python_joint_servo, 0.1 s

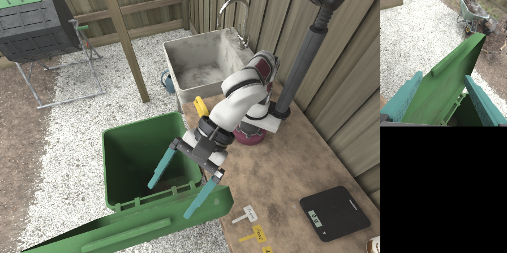R joints -2 26 40 -40 81 161, 572 -44 1407, 71 -24 -67, -14 -97 20, 80. Camera 645 67 1821, -47 -31 -82, -48 88 -6
arm.servo_j([-0.036, 0.451, 0.697, -0.695, 1.421, 2.815])
arm.gripper.move(0.080)

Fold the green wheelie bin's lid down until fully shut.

arm.servo_j([-0.103, 0.600, 0.549, -0.832, 1.452, 2.858])
